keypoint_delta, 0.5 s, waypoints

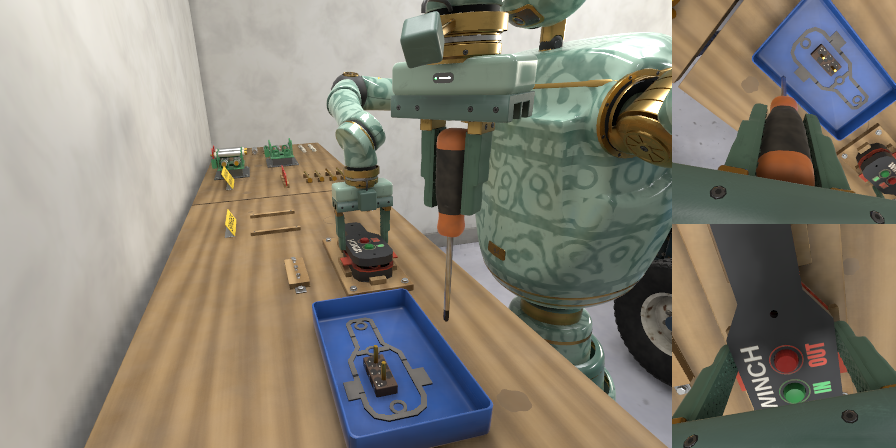R 41 314 726, 1 100 0, 98 -1 22, 78. L 105 112 353, 1 100 0, -69 0 73, 29. Base. Camera 375, -2 35 93, 100 5 0

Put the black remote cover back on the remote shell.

R501507500508499502491499498 L500500500520499479480500521 B500500500
